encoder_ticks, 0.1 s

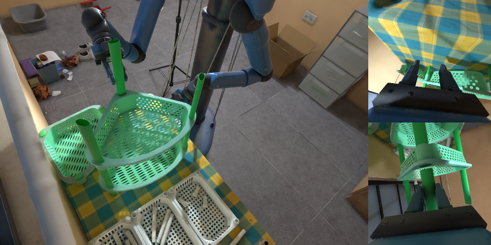R joints -11 24 125 55 -98 -28, 510 48 382, 25 87 -42, -96 28 0, 31. L joints -27 -42 139 -2 -55 13, 310 106 83, 61 -28 -74, 28 95 -13, 50. Torso joints 576. Base. Camera 805 532 922, -49 -32 -81, -68 72 13
1928,2322,3465,2672,927,1730,31,1744,1571,3630,2029,1422,2199,50,576,0,0,2048

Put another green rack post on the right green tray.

1916,2299,3488,2629,949,1746,29,1744,1571,3630,2029,1422,2198,50,576,0,0,2048
